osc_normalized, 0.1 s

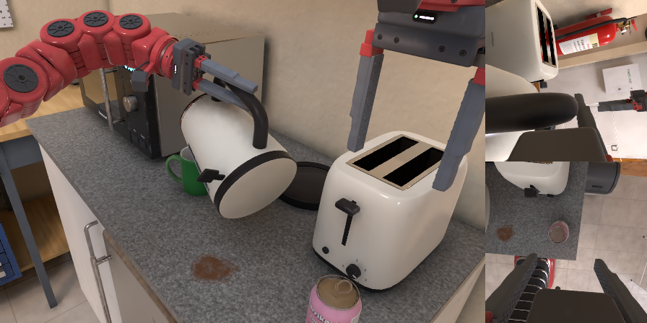R 645 -304 323, 0 0 -100, 0 -100 0, 80. L 699 -23 290, 36 -90 -25, -5 -28 96, 23. Camera 331 -436 490, 57 65 -50, 76 -65 3

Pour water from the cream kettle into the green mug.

[0.000, 0.000, 0.000, 0.000, 0.000, 0.000, -1.00, 0.000, -0.022, 0.002, 0.041, -0.005, 0.000, 1.00]
